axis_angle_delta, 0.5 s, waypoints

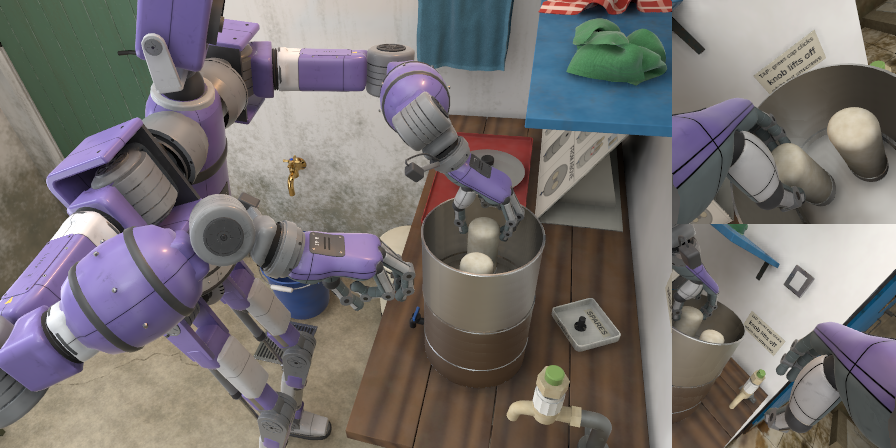R 414 -282 391, 30 9 -95, 91 26 31, 42, tips 15 18 124, 23 75 126, 6 75 125, -10 40 66. L 538 -18 276, 0 0 -100, -100 4 0, 50, tips 16 -15 124, 23 -80 126, 6 -79 126, -10 -40 66. Base. Camera 538 -721 921, -26 70 -66, 96 25 -12

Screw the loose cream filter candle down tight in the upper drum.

right position: 0.0 0.0 0.0; gripper: 4.2; thumb: 0.0 0.0 0.0; middle: 0.0 -0.1 0.0; ring: 0.0 0.0 0.0
left rotation: 0.01 0.02 -1.00 27.3; gripper: 3.0; thumb: 0.1 -2.6 -0.5; index: -0.1 1.2 -0.2; middle: 0.0 1.3 -0.3; ring: 0.0 0.0 -0.5
base: 0.0 0.0 0.0
